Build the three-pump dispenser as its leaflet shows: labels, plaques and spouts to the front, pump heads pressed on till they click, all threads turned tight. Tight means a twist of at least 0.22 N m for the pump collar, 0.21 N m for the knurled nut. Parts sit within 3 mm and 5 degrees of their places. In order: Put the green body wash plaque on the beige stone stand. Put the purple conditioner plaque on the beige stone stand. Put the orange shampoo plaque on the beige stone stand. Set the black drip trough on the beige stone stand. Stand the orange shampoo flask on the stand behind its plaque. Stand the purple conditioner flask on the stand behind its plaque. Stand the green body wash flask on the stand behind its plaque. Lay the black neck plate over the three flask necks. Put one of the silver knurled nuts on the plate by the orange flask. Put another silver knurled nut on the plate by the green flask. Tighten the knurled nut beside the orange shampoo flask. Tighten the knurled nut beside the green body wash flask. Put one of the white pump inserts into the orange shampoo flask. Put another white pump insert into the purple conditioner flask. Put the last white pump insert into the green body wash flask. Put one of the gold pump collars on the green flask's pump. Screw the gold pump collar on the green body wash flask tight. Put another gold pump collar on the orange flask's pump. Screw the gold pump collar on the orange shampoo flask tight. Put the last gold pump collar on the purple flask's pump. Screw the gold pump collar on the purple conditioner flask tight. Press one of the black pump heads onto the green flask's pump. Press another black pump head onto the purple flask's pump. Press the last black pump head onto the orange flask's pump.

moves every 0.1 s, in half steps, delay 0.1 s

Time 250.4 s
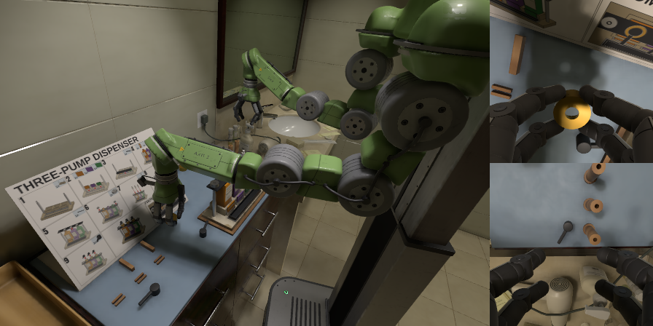C531 R512602515500600500411500546048t519468646i518533646m482532646r482468646e569566470 L454639392500600500522500598012t519515646i518487646m482486645r482515645e528572367

R493502495500500500500 Li500505499m500504499r500495499
Lt500498499i500503499m500503499r500496499
R500496494 Lt499499499i500502499m500501499r500498499
Li500501499
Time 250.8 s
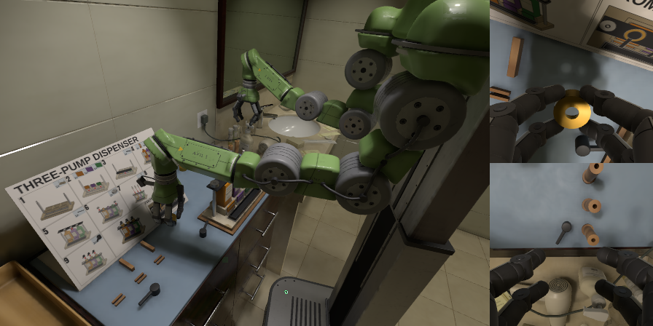C531 R510603516500600500411500546048t519468646i518533646m482532646r482468646e568567471 L453640392500600500522500598013t519515646i518486646m482486646r482515646e527572368

Lt499499500m500501500
Lt500496499i500506498m500505498r500495498
L507488507500504500500t500492497i500512496m500511496r500489496
L517468522500512500500t500491496i500515494m500515494r500486494
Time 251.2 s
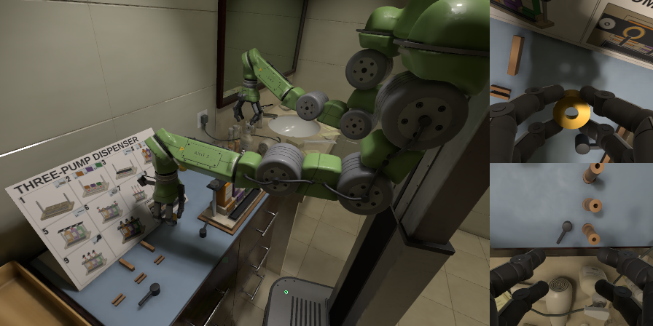C531 R511603516500600500411500546048t519468646i518533646m482532646r482468646e568567471 L454639392500600500522500598013t519515646i518486646m482485646r482515645e527572368

L529448538500520500500t500492497i500512496m500512496r500488496
L540432550500526500500t499494498i500510497m500509497r500490497
L546422556500530500500t499495498i500509497m500508497r500491497
L548420559500530500500t499496498i500507497m500506497r500493497
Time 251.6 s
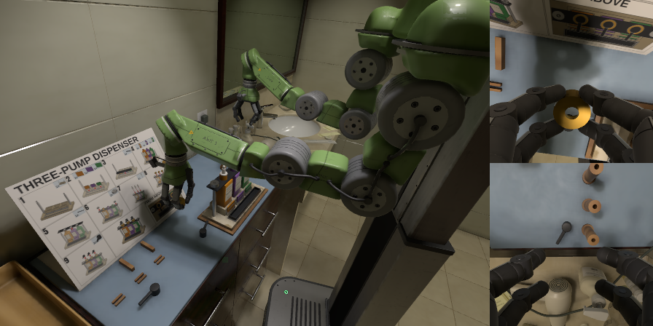C531 R510603515500600500411500546048t519468646i518533646m482532646r482468646e568567471 L459630400499600500535500594012t519514645i518487646m482486645r482515645e531569370

L548422559500530497500t500497499i500505498m500504499r500495498
L548424559500532497500t500498499i500504498m500503499r500496498
L552428560500532497500t500496499i500506498m500506498r500493498
L560434559499530499500t499495498i500508497m500507497r500492497e517474525
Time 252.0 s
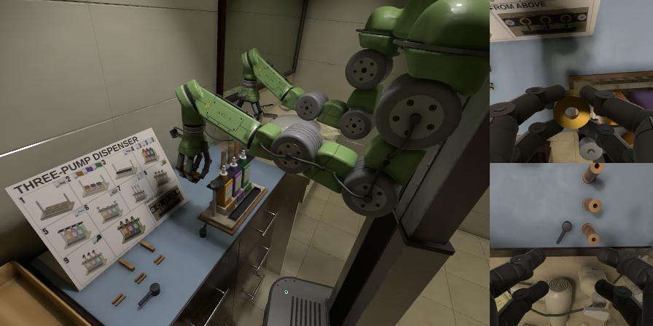C531 R511603516500600500411500546048t519468646i518533646m482532646r482468646e568567471 L470611415499600500558500581013t519515646i518486646m482486646r482515645e536562375

L565440560500530500500t499494498i500509497m500509497r500491497e520484525
L574448560501530499500m500508497e524486524
L579456560500530497500t500495498i500508497r500492497e527488524
L585470558499532499500m500506498r500493498e529494523
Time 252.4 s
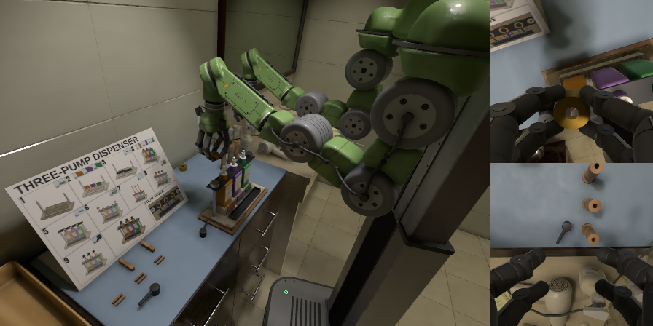C531 R511603516500600500411500546048t519468646i518533646m482532646r482468646e568567471 L485599428499600500575501566012t519515646i518487646m482486645r482515645e541557379

L589480557500532497500t500496499i500506498e533500519
L591490555500530497500r500494498e535502517
Re499498501 L581506548501528499500t499497499m500505498e530512516
L559528533501522499500i500505498m500504499r500495498
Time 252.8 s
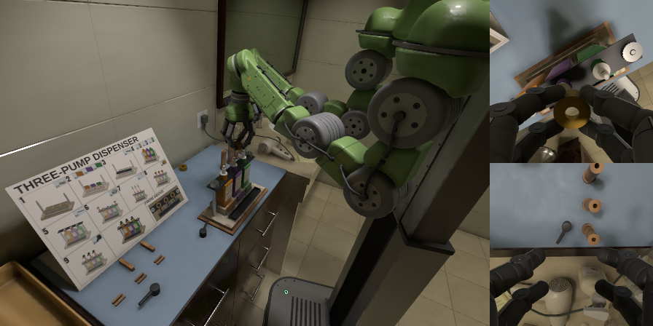C531 R511603516500600500411500546048t519468646i518533646m482532646r482468646e568567471 L503596441499600500588501547012t519515646i518486646m482486645r482515646e549557384

L536534519499516499500t499498499i500503499m500502499r500497499
L515520505t500499499i500502499
L504504499501502499500m500502499r500498499
Lt500497499i500505498m500505499r500495498
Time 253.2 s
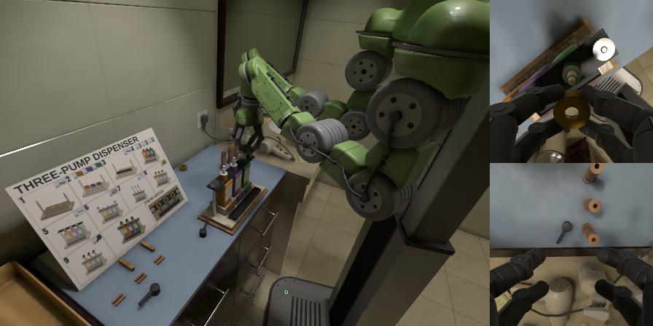C531 R511603516500600500411500546048t519468646i518533646m482532646r482468646e568566471 L510601445500600499592501538014t519515646i518486646m482485646r482515646e552561385

Lt499493498i500510497m500509497r500490497
Lt499489496i500516494m500515494r500484494
Lt499490496i500515494m500514494r500485494
L500500494t500494498i500511496m500510496r500490496
Lt500496498i500507497m500507497r500493497
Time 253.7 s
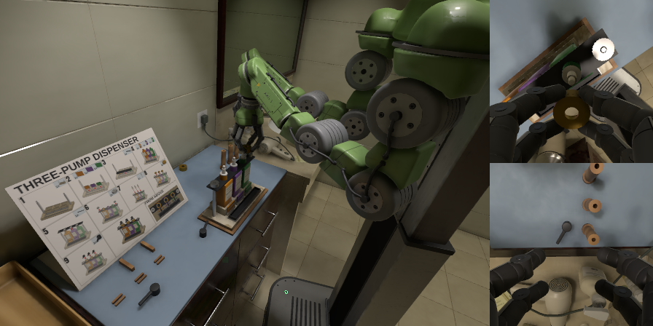C531 R511603516500600500411500546048t519468646i518533646m482532646r482468646e568566471 L510601445500600500592500538011t519514645i518487646m482486645r482514645e552561385

Lt500498499i500505498m500504498r500496498
Lt499499499i500503499m500502499r500497499
Lt499497499i500504498m500503499r500496498
L500498500t499494498i500508497m500508498r500491497
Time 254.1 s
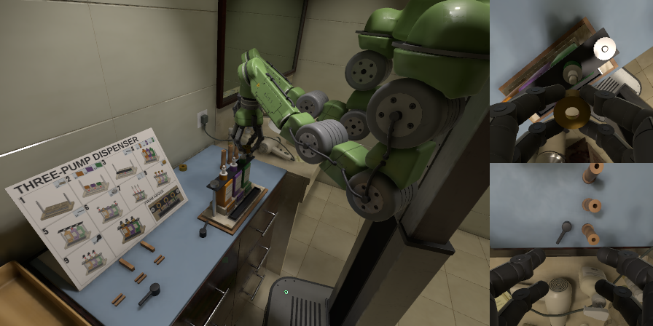C531 R511603516500600500411500546048t519468646i518533646m482532646r482468646e568566471 L510601445500600500592500538013t519515646i518486646m482486645r482515645e552561385

L494498517t500490496i500514494m500513495r500486494
L487500533501500501500m500514494
L490506528t500492497i500513495m500512495r500488495
L498514510t499494498i500511496m500510496r500490496
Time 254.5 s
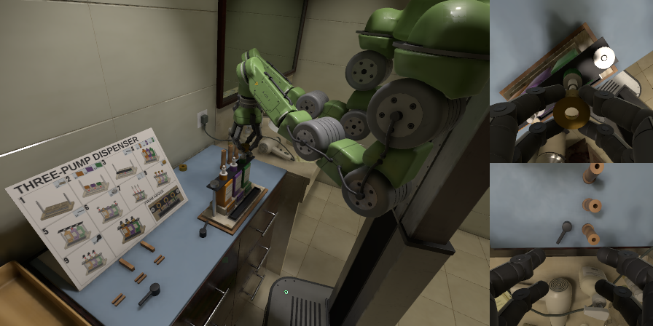C531 R511603515500600500411500546048t519468646i518533646m482532646r482468646e568566471 L508601449500600500592500538011t519514645i518487646m482486645r482514645e550561388

L501518499r500490497
L503518494t499494498i500510496m500509497
L503516494t499494498i500509497m500508497r500491497
L503516497t500495498i500508497m500507498r500492497
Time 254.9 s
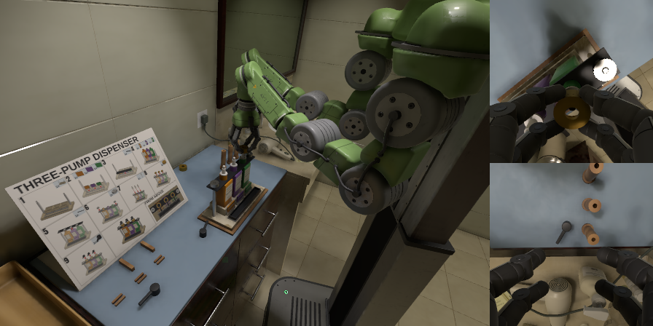C531 R510603516500600500411500546048t519468646i518533646m482532646r482468646e568566471 L507604450500600500592500538012t519515646i518487646m482487645r482515645e550563389

L501516499t500496499i500506498m500506498r500493498
L501514499t500497499m500505498r500494498
L501512499i500505498m500504498r500495498
L503512497t499498499i500503499m500503499r500496499
